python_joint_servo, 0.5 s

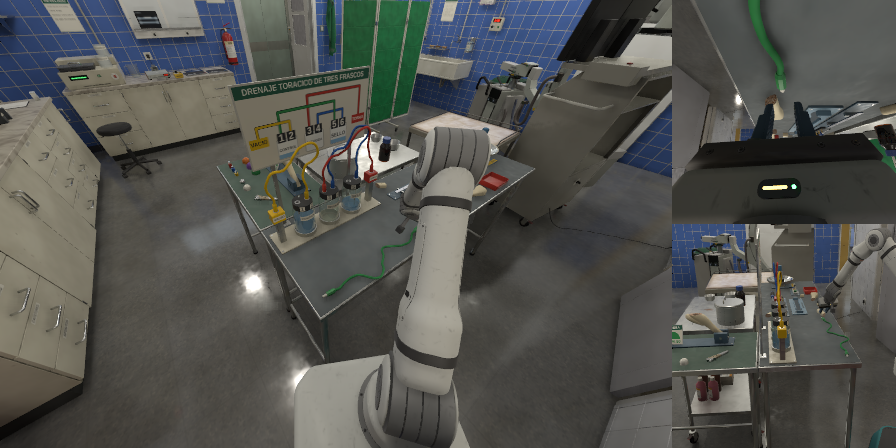R joints 21 40 105 -93 19 -63, 643 -301 63, 40 -50 -77, 78 63 0, 28. Torso joints 505. Base. Camera 5 139 700, 72 -10 -69, -14 -99 0
arm.servo_j([0.366, 0.699, 1.835, -1.631, 0.329, -1.095])
arm.gripper.move(0.028)
torso.move(0.505)
base.move(0.000, 0.000, 0.000)

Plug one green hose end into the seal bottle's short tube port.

arm.servo_j([0.368, 0.787, 1.834, -1.875, 0.344, -0.839])
arm.gripper.move(0.031)
